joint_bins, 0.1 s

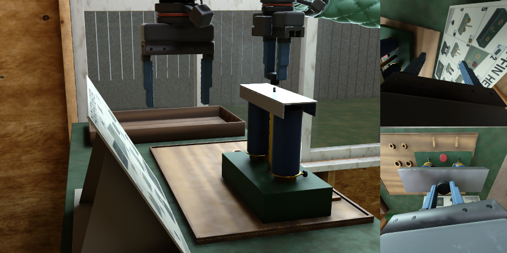R joints 100 -1 -86 83 -81 94 -133, 698 303 273, 0 0 -100, -61 79 0, 30. L joints 113 57 -110 84 101 -91 -41, 853 513 255, 1 0 -100, 91 42 1, 83. Torso joints 613. Camera 690 1215 388, 19 -95 -24, -98 -20 -1

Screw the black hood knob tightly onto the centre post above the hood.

128 128 128 128 128 128 128 46 128 128 128 128 128 128 128 192 128
